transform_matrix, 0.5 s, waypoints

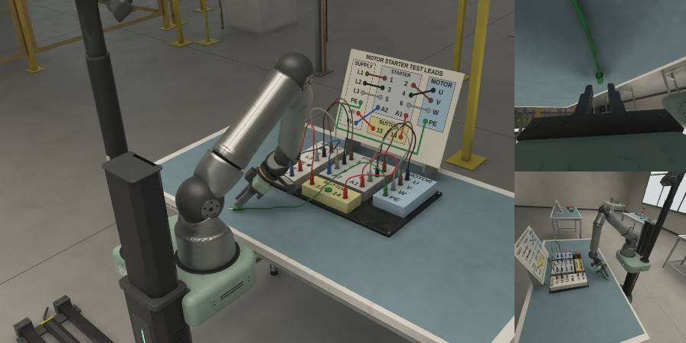R 346 209 876, -45 54 -72, -77 -64 0, 26. Base. Camera -710 -1002 1888, 60 63 -49, 70 -71 -7
matrix: 0.453 -0.772 -0.446 0.346 -0.554 -0.636 0.538 0.209 -0.699 0.004 -0.715 0.876; gripper: 0.026
base: 0.000 0.000 0.000

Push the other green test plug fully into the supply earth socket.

matrix: 0.447 -0.772 -0.451 0.345 -0.549 -0.635 0.543 0.212 -0.706 0.005 -0.708 0.858
